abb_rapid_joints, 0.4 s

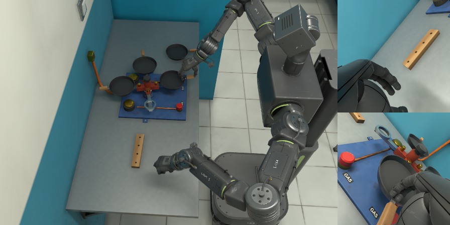R joints 124 77 -147 135 44 -46 62, 413 -267 95, -3 -2 -100, 97 24 -4, 48, tips 12 10 105, 20 70 106, 7 70 105, -8 36 47, -18 35 43. L joints 107 69 -124 119 58 -43 50, 496 262 119, 0 -1 -100, -97 26 0, 26, tips 12 -20 104, 20 -58 105, 6 -58 105, -8 -34 56, -18 -33 49. Torso joints 718. Base. Camera 453 832 1279, 3 -59 -81, -100 -6 0
T_ROB_R: MoveAbsJ [123.6,76.7,-147.3,134.7,43.8,-46.2,61.9], vmax, fine, tool0;
T_ROB_R: g_MoveTo 48.1;
T_ROB_R: Set_thumb [11.8,9.6,104.6];
T_ROB_R: Set_index [20.4,70.3,105.5];
T_ROB_R: Set_middle [6.6,70.4,105.3];
T_ROB_R: Set_ring [-8.1,35.8,46.8];
T_ROB_R: Set_little [-18.3,34.9,43.2];
T_ROB_L: MoveAbsJ [107.3,69.4,-123.8,119.3,57.9,-43.1,49.8], vmax, fine, tool0;
T_ROB_L: g_MoveTo 25.7;
T_ROB_L: Set_thumb [12.4,-20.1,104.4];
T_ROB_L: Set_index [20.2,-58.4,105.3];
T_ROB_L: Set_middle [5.7,-58.5,104.9];
T_ROB_L: Set_ring [-8.4,-33.8,55.8];
T_ROB_L: Set_little [-18.0,-33.2,49.5];
Set_torso [717.6];
Set_base [0.0,0.0,0.0];

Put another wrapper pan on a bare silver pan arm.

T_ROB_R: MoveAbsJ [122.9,85.4,-141.7,117.6,82.8,-36.3,-1.7], vmax, fine, tool0;
T_ROB_R: g_MoveTo 33.2;
T_ROB_R: Set_thumb [17.7,47.7,92.6];
T_ROB_R: Set_index [18.7,50.9,102.5];
T_ROB_R: Set_middle [4.6,49.4,98.4];
T_ROB_R: Set_ring [-8.2,36.0,46.6];
T_ROB_R: Set_little [-17.8,34.2,43.8];
T_ROB_L: MoveAbsJ [107.3,69.4,-123.8,119.2,58.0,-43.3,49.7], vmax, fine, tool0;
T_ROB_L: g_MoveTo 25.8;
T_ROB_L: Set_thumb [12.5,-20.2,104.5];
T_ROB_L: Set_index [19.4,-58.8,105.3];
T_ROB_L: Set_ring [-8.5,-33.7,55.7];
T_ROB_L: Set_little [-18.0,-33.2,49.0];
Set_base [-0.1,0.0,0.0];
